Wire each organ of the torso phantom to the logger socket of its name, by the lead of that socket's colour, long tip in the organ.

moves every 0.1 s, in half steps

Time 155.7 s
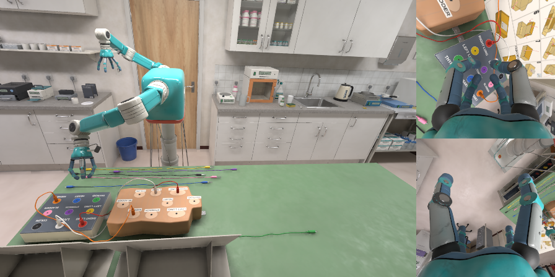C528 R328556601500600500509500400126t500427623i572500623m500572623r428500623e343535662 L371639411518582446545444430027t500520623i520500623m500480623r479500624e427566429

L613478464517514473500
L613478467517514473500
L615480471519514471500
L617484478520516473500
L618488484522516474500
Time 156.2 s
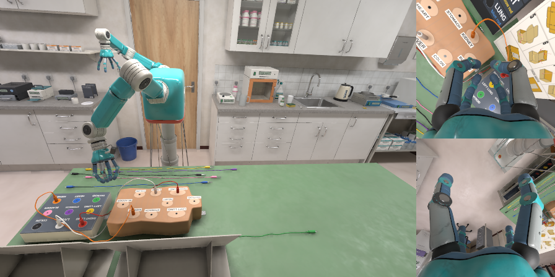C528 R328556601500600500509500400126t500427623i572500623m500572623r428500623e343535662 L406634402533584458518451415027t500520623i520500623m500480623r479500624e432534438

L621490489522516474500
L622494498525516474500
L620498506526516475500
L619500511525516476500
L619502514525516476500
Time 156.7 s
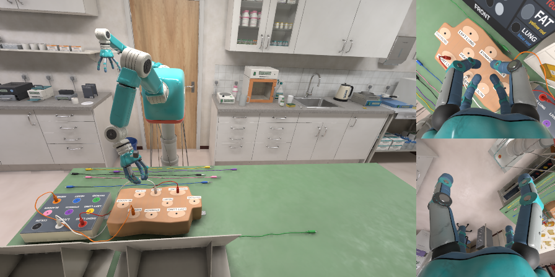C528 R328556601500600500509500400126t500427623i572500623m500572623r428500623e343535662 L436633403546584470497467405027t500520623i520500623m500480623r479500624e431523445

L619502516528516476500
L617504519528516479500
L615508528528516482500
L610512543528516482500
L602516559528514482500
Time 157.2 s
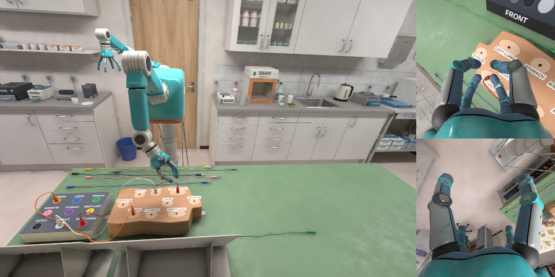C528 R328556601500600500509500400126t500427623i572500623m500572623r428500623e343535662 L471636412559579484477498403027t500520623i520500623m500480623r479500624e431524444

L590520573530514483500
L576524584528514485500
L564528595527512486500
L551532605526510488500
L542532608527510489500
